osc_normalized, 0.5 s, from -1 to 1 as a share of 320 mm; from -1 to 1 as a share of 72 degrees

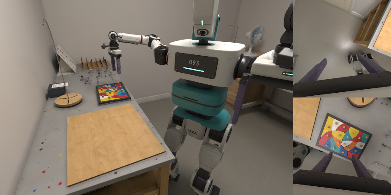R 56 -661 184, 0 0 -100, -27 -96 0, 80. L 409 318 311, 0 0 -100, 0 -100 0, 128. Base. Camera 850 295 573, -69 -57 -46, -63 78 -2

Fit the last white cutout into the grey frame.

done
